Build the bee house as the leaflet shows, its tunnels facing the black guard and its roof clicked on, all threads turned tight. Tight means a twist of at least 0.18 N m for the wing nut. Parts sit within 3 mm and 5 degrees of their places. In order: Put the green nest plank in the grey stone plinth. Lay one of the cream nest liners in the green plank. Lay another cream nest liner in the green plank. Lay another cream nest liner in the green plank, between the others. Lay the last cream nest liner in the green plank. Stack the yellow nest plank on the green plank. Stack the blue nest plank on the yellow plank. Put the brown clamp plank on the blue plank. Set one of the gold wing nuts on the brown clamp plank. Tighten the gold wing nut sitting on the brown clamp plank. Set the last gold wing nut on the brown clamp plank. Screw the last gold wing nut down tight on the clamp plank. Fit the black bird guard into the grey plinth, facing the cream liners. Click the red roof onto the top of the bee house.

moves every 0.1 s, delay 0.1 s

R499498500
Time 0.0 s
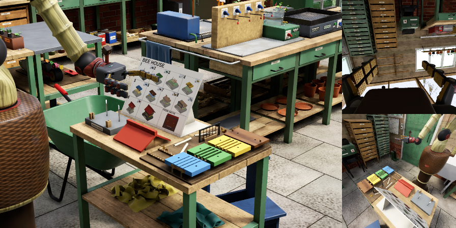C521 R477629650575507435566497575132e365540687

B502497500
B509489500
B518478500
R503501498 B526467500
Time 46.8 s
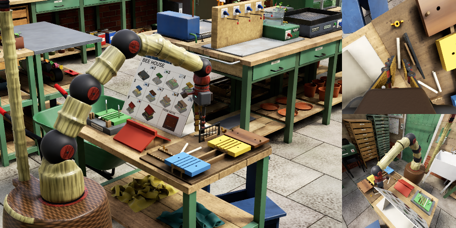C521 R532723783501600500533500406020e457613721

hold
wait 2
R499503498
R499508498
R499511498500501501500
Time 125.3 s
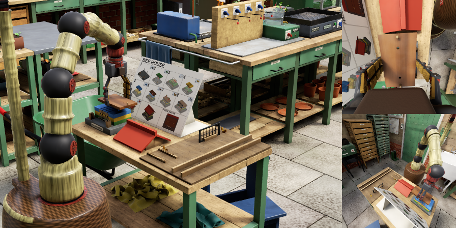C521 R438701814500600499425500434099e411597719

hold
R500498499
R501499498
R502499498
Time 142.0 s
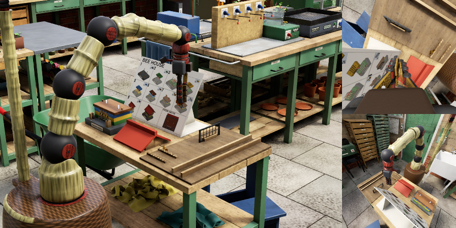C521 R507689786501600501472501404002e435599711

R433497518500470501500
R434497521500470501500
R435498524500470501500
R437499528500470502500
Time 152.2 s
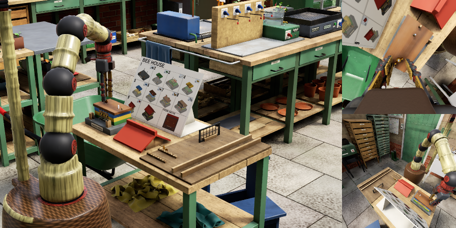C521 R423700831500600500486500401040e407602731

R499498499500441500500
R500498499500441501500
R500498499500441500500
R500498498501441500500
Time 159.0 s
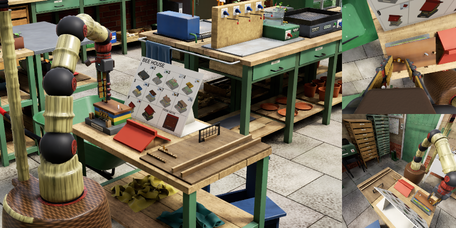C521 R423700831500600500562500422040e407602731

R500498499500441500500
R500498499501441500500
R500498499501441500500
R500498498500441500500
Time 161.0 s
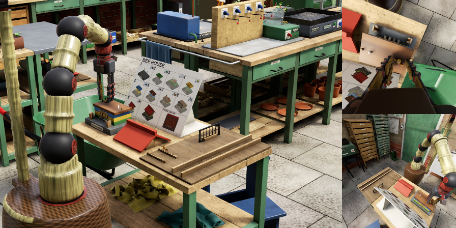C521 R423703831500600500414500551038e407603731

R500497498500559500500
R500498499500559499500
R500497501500559499500
R500498500500559499500
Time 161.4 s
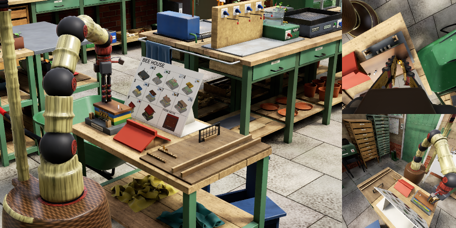C521 R422703831500600500476500597013e407603731

R500498499501559500500
R500498499501559500500
R500498499500559500500
R501498499500560499500
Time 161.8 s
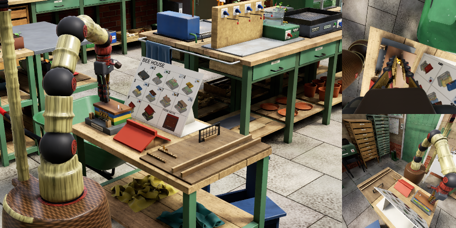C521 R422703831500600501555500584013e407603731

R501498499500560499500
R500498498500559500500
R500498498500559500500
R501498498500559500500
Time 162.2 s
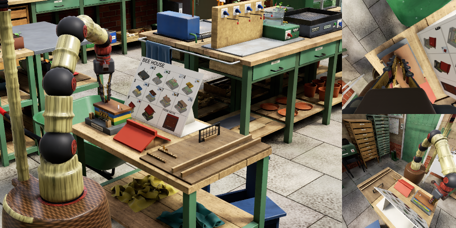C521 R422703831500600500599500517013e407603731

R500498498500559499500
R500498498500559500500
R500498498500559500500
R500498498500559500500
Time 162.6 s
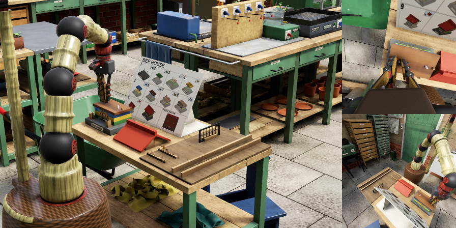C521 R423703831500600500579500439013e407603731

R500498498500559499500
R500498497500559499500
R500498497500559500500
R500498498500560500500
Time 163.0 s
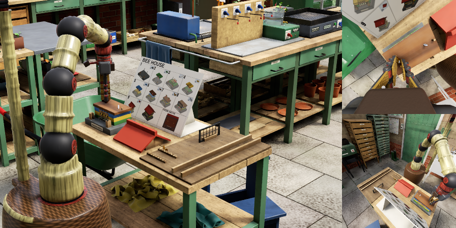C521 R423703831500600500510500400013e407603731

R499498498500560500500
R499498498500559500500
R499498498500559500500
R499498498500559500500
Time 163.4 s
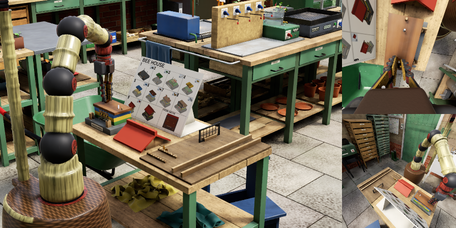C521 R423703831500600500434500425013e407603731

R499498499500555500500
R500498499500536500500
R500498499500516500500
hold
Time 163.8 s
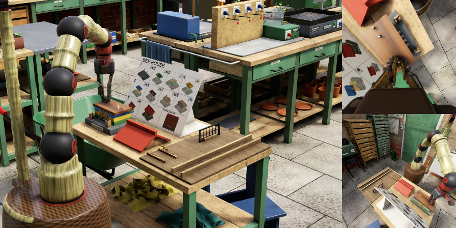C521 R423703831500600500401500486013e407603731

hold
R499492498500499500527
R499488498500496500500
R500488499500477500500
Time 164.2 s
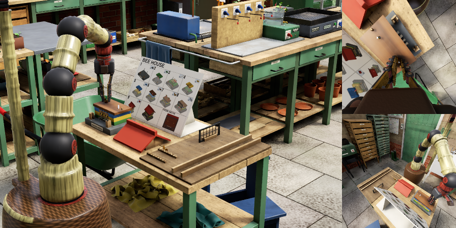C521 R423702831500600500401500489013e407603731

R500495498500456500500
R500498499500443500500
R500499499500441500500
R500498499500441501500
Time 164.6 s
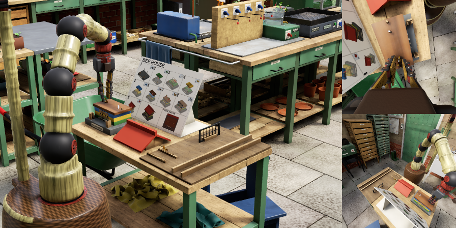C521 R423700831500600500418500443023e407603731

R500498498500441501500
R500498498501441501500
R500498498501441500500
R500498498500441500500
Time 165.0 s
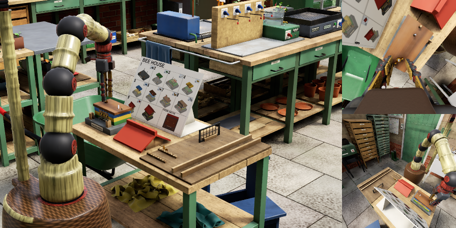C521 R423700831500600500486500401040e407602731

R500498499500441500500
R500498499500441500500
R500498499500441500500
R500498498500441500500
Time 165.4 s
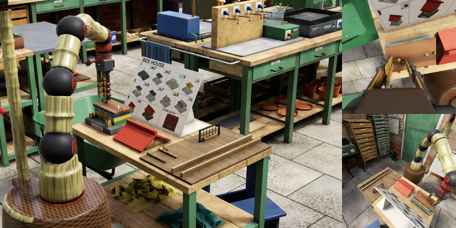C521 R423700831500600500563500422040e407602731

R500498498500441500500
R500499498500441500500
R500498499500441501500
R500498499500441501500
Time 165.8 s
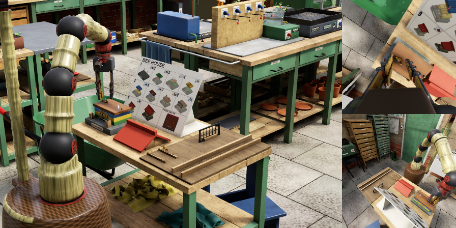C521 R423700831501600500600499493040e407602731

R500498499500441500500
R499498498501441500500
R499498498501441500500
R500498498500441500500
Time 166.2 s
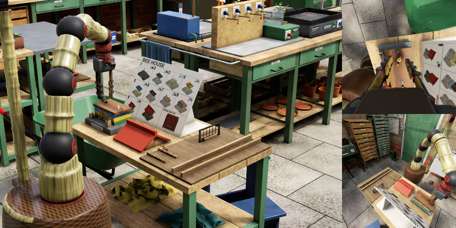C521 R423700831500600500573500569040e407602731

R500498499500441500500
R500498499500441500500
R500498499500441500500
R500498498500441500500
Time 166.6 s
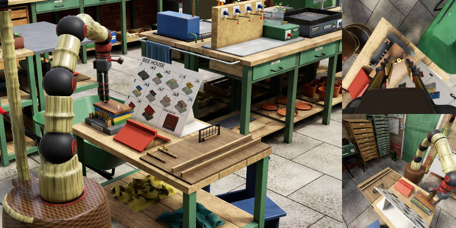C521 R423700831500600500499500600040e407602731

R500498499500441501500
R500498499500441501500
R500499499500444500472
R499504498501463500500
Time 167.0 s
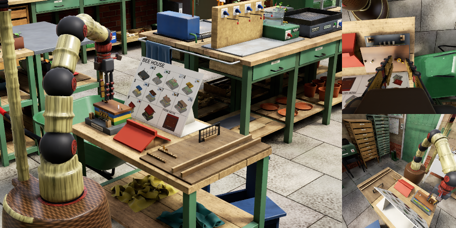C521 R423700831500600500426500568040e407603731

R499508498501489500500
R500506498500521500500
R500501499500544500500
R500499499500556500500
